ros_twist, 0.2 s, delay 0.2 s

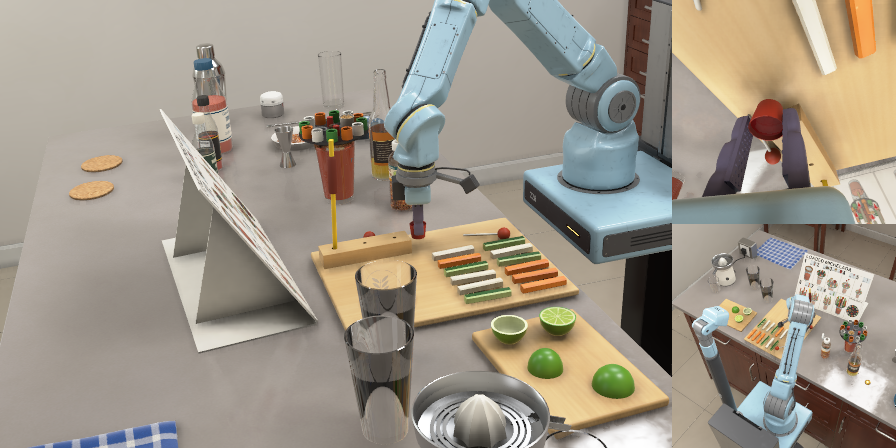R 529 214 60, 1 1 -100, 26 97 1, 28. Base. Camera 930 1490 714, -18 -89 -43, -97 23 -8

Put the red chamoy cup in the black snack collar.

twist: {linear: {x: 0.054, y: -0.163, z: 0.143}, angular: {x: 0.10, y: 0.00, z: -0.05}}
gripper: {position: 0.022}
cmd_vel: {linear: {x: 0.000, y: 0.000}, angular: {z: 0.00}}
